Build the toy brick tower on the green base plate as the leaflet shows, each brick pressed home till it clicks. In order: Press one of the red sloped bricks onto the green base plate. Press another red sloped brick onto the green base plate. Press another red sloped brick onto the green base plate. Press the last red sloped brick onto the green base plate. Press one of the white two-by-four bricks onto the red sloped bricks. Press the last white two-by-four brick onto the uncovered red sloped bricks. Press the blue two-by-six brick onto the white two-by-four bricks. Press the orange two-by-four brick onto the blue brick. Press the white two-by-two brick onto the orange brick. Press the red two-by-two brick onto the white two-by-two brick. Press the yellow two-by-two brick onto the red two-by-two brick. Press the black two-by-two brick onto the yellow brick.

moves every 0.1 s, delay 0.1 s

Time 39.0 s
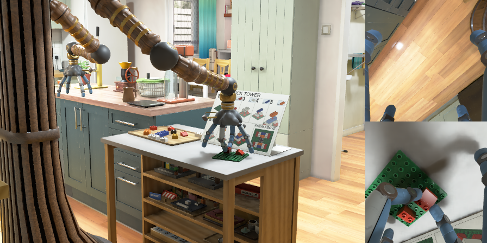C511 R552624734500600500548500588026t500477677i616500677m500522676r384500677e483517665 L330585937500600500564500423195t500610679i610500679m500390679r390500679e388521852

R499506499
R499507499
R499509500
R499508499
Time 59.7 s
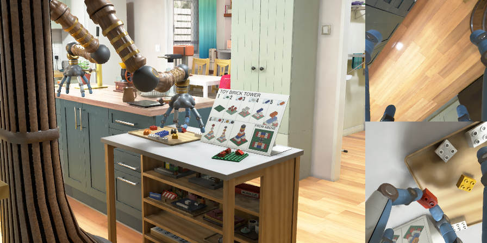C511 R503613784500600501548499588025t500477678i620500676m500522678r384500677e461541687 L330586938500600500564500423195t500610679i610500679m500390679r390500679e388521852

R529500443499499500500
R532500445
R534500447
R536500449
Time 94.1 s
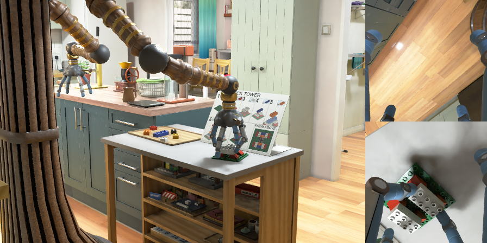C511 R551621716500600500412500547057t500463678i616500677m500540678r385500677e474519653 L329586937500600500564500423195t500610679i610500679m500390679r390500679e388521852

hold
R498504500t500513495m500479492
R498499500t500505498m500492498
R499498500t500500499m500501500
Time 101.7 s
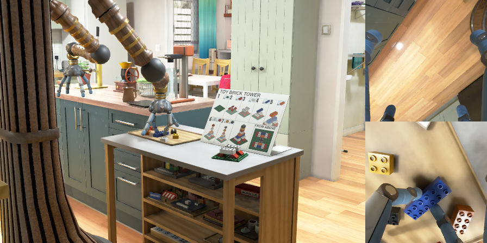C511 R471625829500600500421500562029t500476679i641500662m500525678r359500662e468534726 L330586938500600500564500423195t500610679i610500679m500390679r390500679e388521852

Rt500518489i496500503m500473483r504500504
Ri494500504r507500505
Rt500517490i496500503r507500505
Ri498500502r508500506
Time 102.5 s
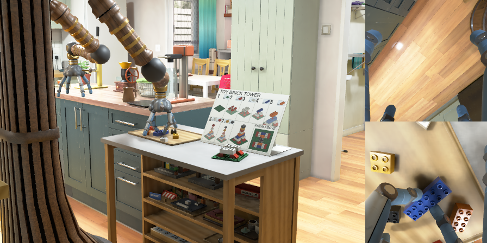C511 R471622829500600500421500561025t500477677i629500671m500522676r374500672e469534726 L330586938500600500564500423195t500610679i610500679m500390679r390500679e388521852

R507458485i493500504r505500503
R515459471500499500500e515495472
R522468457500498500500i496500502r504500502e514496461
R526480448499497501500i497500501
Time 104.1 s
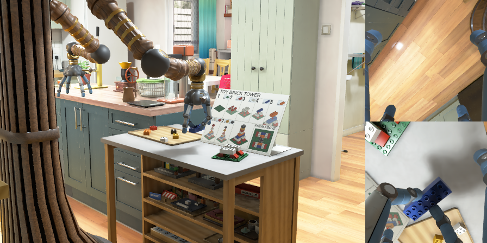C511 R525603749499600500414499551025t500477677i615500677m500522676r384500677e475521659 L330585937500600500564500423195t500610679i610500679m500390679r390500679e388521852

R545499458500498499500
R545500459500498499500
R544501460499498500500
R541503463499498499500
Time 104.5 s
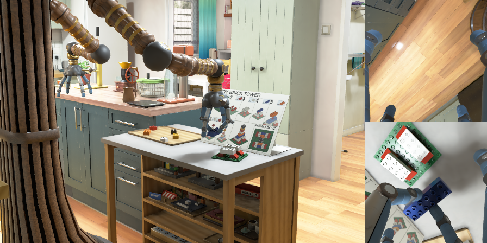C511 R545604731499600500412499548025t500477677i615500677m500522676r384500677e478515653 L330585937500600500564500423195t500610679i610500679m500390679r390500679e388521852

R536507468500498499500
R523510478500498499500
R510510489
R502506497
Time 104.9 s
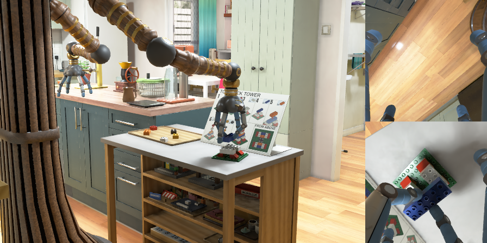C511 R554609723499600500411499546025t500477677i615500677m500522676r384500677e480513653 L330585937500600500564500423195t500610679i610500679m500390679r390500679e388521852

Rm501475485
hold
hold
hold
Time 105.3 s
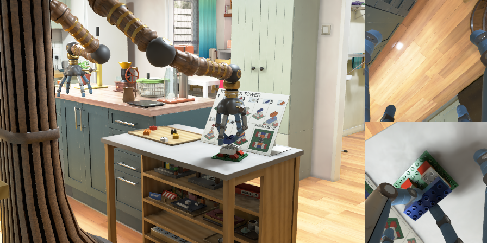C511 R554609723500600500411500546025t500477677i615500677m501522676r384500677e480513654 L330585937500600500564500423195t500610679i610500679m500390679r390500679e388521852

hold
hold
R498499501
hold
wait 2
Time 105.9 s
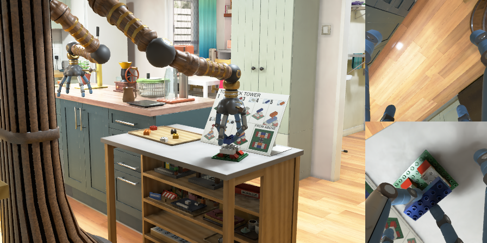C511 R554609723500600500411500546025t500477677i615500677m501522676r384500677e480513654 L330585937500600500564500423195t500610679i610500679m500390679r390500679e388521852

R499503501500501500500
R499507502
R499509501
R499510500
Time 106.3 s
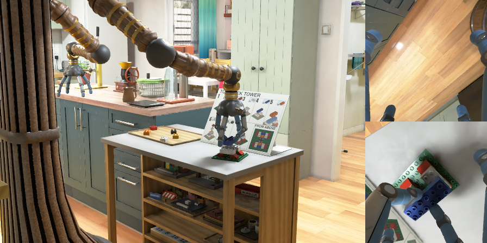C511 R554612724500600500412500547025t500477677i615500677m501522676r384500677e480514655 L330585937500600500564500423195t500610679i610500679m500390679r390500679e388521852

R499508500
R499505500
R499503499
R498504500
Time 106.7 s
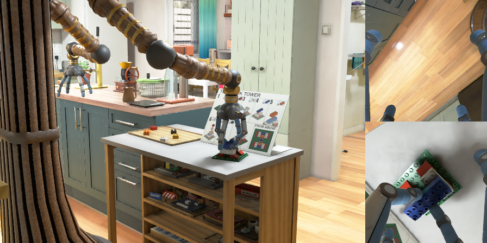C511 R554615724500600500412500547025t500478677i615500677m501522676r384500677e480515656 L330585937500600500564500423195t500610679i610500679m500390679r390500679e388521852

R498507500
R498511500m499475486
R498514500
R498516499
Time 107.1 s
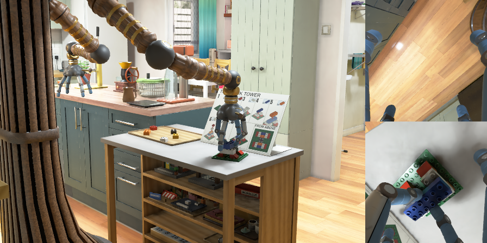C511 R554616724500600500412500547025t500478676i615500677m501522676r384500677e480516657 L330586937500600500564500423195t500610679i610500679m500390679r390500679e388521852

R498514499
hold
hold
hold
R498505499t500508496m500487494e502499501
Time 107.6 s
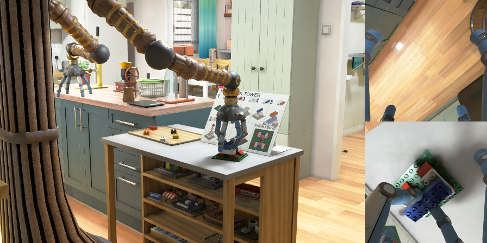C511 R554616724501600500412501547025t500478676i615500677m501522675r384500677e480516658 L329586938500600500564500423195t500610679i610500679m500390679r390500679e388521852

R498497499t500499500m500499500e503496498
R499497499m500501500
R499497499t500499500m500501500
Rt500500499
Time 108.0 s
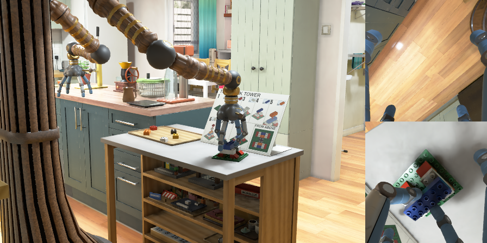C511 R555616724500600500412500547029t500476676i615500677m501524676r384500677e480515656 L330585937500600500564500423195t500610679i610500679m500390679r390500679e388521852

R498497500t500499499i502500499m500500499r498500499
R498496500
R498494500
R499489500
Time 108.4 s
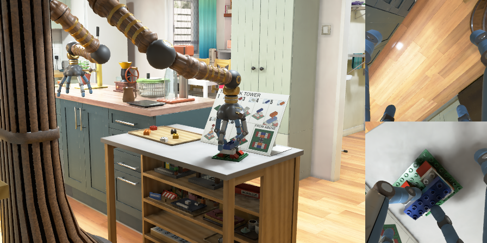C511 R554614724500600500412500547030t500475676i617500676m501524676r383500677e480515656 L330585937500600500564500423195t500610679i610500679m500390679r390500679e388521852

R498483502t500498502i512500494m500503502r487500493
R489476511t500496502i520500489m499504502r481500489
R478473522500499500500t500496503m499505503r478500486
R467480535500497500500i517500488r484500489
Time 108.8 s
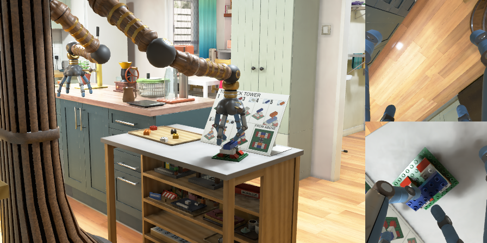C511 R551606727500600500412500547035t500472677i631500669m500527677r369500669e480513653 L330585937500600500564500423195t500610679i610500679m500390679r390500679e388521852

R460490543500496500500t500498501i511500491m500503501r489500491
R457496548500495501500i509500493e503508518
R457498548500495501500r496500497e505508521
R457500547500495501500e504509524
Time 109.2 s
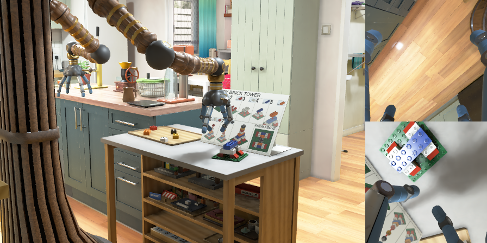C511 R535602746500600500409500541041t500470679i645500658m500530679r356500659e480517659 L330585937500600500564500423195t500610679i610500679m500390679r390500679e388521852

R456500547500495501500r499500499
R457499546500495500500
R456500547501495500500r498500498
R456500547501495500500r496500497
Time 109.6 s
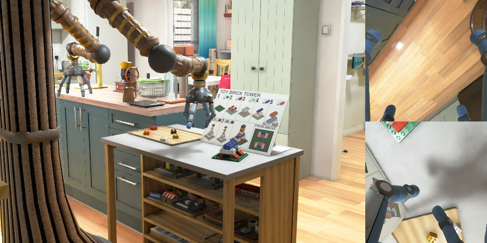C511 R516602767500600499406500534041t500470679i646500658m500531679r357500660e481521671 L330585937500600500564500423195t500610679i610500679m500390679r390500679e388521852

R457499546500494500500
R457499546500494500500r498500498
R458500546501495500500
R457500547501495501500
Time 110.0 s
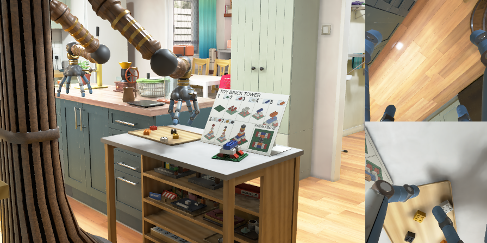C511 R495602790500600500403500526041t500470679i646500658m500531679r354500657e482525687 L330585938500600500564500423195t500610679i610500679m500390679r390500679e388521852

R458499546501495500500
R457499546501495500500
R457499546501495500500
R457500546501495500500
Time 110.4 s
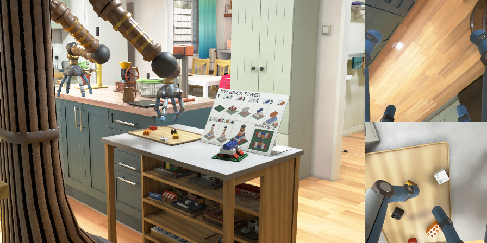C511 R479602809500600500402500519041t500470679i646500658m500531679r354500657e481527707 L330585938500600500564500423195t500610679i610500679m500390679r390500679e388521851

R458501545501495500500e495497551
R458504545501495500500
R460510544501495500500
R466521537501495500500
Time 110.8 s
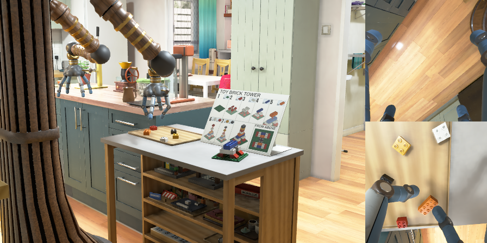C511 R458605832500600499401500511041t500470679i646500658m500531679r354500657e477527730 L330586938500600500564500423195t500610679i610500679m500390679r390500679e388521851

R475528527502495500500
R487526514502496500500
R496519504
R501510499
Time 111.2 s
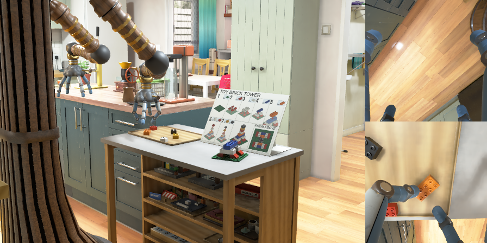C511 R451616840500600499400500505041t500470679i646500658m500531679r354500657e471528739 L330586938500600500564500423195t500610679i610500679m500390679r390500679e388521851

hold
hold
hold
hold
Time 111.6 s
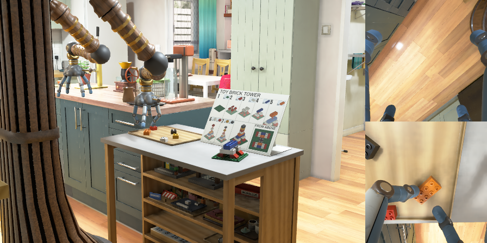C511 R451617840500600500400500505041t500470679i646500658m500531679r354500657e471528739 L330586938500600500564500423195t500610679i610500679m500390679r390500679e388521851

R500499498500499500500
R500502498
R500508499
R499513499
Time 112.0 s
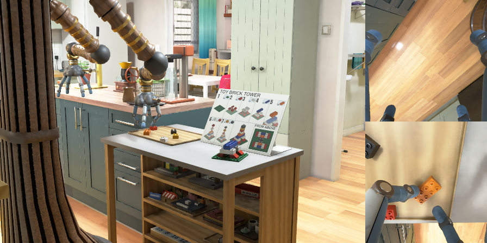C511 R451618840500600500400500504041t500470679i646500658m500531679r354500657e470528739 L330586938500600500564500423195t500610679i610500679m500390679r390500679e388521851

R500515499
R500514499
R500510498
R500506498
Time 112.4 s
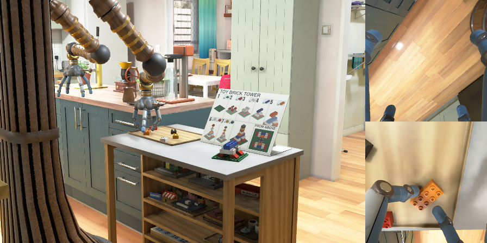C511 R451625840500600500400500504041t500470679i646500658m500531679r354500657e468530740 L330586938500600500564500423195t500610679i610500679m500390679r390500679e388521851

hold
hold
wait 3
R501500498
R501500497
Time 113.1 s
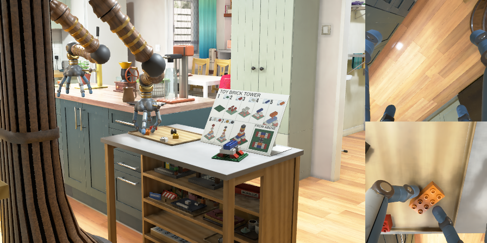C511 R451625840500600500400500504041t500470679i646500658m500531679r354500657e468530740 L330586938500600500564500423195t500610679i610500679m500390679r390500679e388521851

hold
hold
hold
Rt500505500m500495500
Rt500510500m500490500
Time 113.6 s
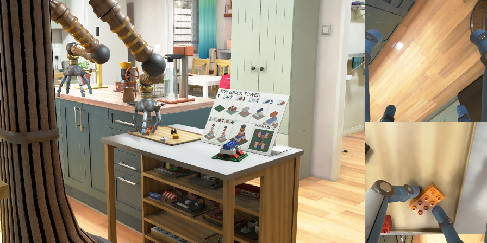C511 R451625840500600500400500504040t500470679i646500658m500530679r354500657e468530739 L330586938500600500564500423195t500610679i610500679m500390679r390500679e388521851

Rt500504498i499500500m500493497r502500501
Rt500501500i500500499m500499500r501500500
Rt500504498i500500499m500494497r500500501
Rt500513495i496500504m500484493r503500503
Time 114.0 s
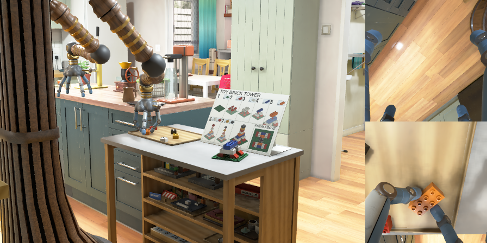C511 R451625840500600500400500504028t500476678i645500658m500524678r355500658e468530739 L330586938500600500564500423195t500610679i610500679m500390679r390500679e388521851

Rt500520490m500473485r505500504
Rt500520489i492500506m500471483r508500506
Ri492500506r508500506
Ri492500506r508500506
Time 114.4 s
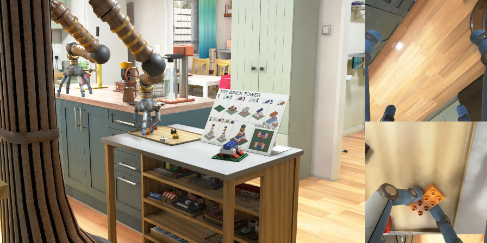C511 R451625840500600500400500504025t500478678i637500664m500523678r362500664e468530739 L330586938500600500564500423195t500610679i610500679m500390679r390500679e388521851

Ri492500505r508500505
Ri492500505r508500505
R500495499i492500505r508500505
R500487499i492500505r508500504
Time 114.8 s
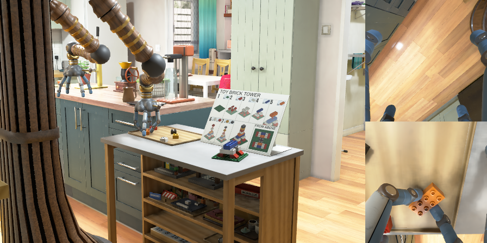C511 R452624840500600500400500504025t500478678i627500671m500523678r373500671e468530739 L330586938500600500564500423195t500610679i610500679m500390679r390500679e388521851

R501474497i492500505r508500504e511493498
R505459493500501500500i492500504r507500504e516490494
R513451484500502500500e519490484
R523453472500503500500i496500502r504500503e521492473
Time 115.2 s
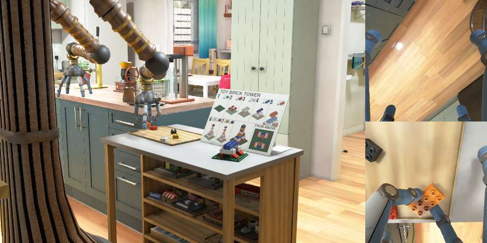C511 R454609837500600501400500506025t500478678i619500676m500523678r380500675e474527734 L330586938500600500564500423195t500610679i610500679m500390679r390500679e388521851

R532465462499504500500i496500501r504500502e520495463
R540478455499505501500e516498457
R543489451499505501500e513499453
R543497449499505500500e509498452
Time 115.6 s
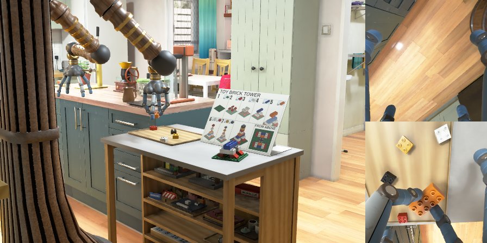C511 R470598819500600501401500513025t500478678i615500677m500523678r384500677e481526714 L330586938500600500564500423195t500610679i610500679m500390679r390500679e388521852

R544500449499505500500
R544500449499505500500
R543500450499505500500
R543500450499505500500
